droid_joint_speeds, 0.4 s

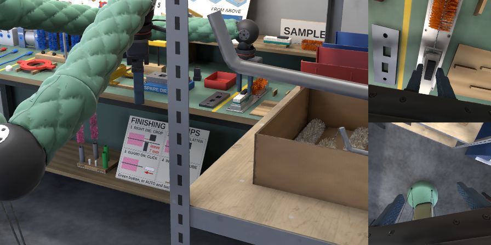R joints 72 58 -57 129 -86 110 -111, 586 -260 304, 0 0 -100, 0 -100 0, 110. L joints 67 42 -65 67 71 -91 79, 954 433 51, 0 0 -100, 84 -54 0, 28. Torso joints 679. Base. Camera 598 -1482 726, 7 92 -38, 100 -8 -1

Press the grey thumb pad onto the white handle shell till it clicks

[0.00, 0.00, 0.00, 0.00, 0.00, 0.00, 0.00, 0.00, 0.09, 0.03, 0.00, 0.08, 0.05, -0.10, 0.05, 0.45, -0.001, 0.000, 0.000, 0.000]
